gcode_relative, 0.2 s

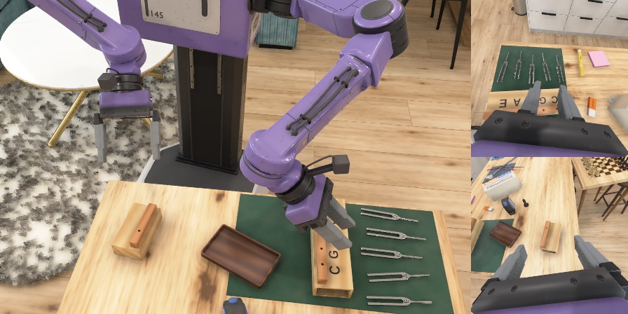R 520 67 156, 69 25 -67, 33 -94 -2, 94. L 566 495 125, 2 70 -71, 100 -3 0, 35. Camera 1083 438 830, -66 -18 -73, -27 96 0

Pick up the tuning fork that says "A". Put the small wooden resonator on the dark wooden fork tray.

T1 G91 G1 X6.6 Y9.6 Z-14.9 A-0.5 B0.7 C-5.5 S94.0
T2 G91 G1 X2.6 Y34.5 Z0.1 A-0.4 B-0.1 C8.0 S35.0
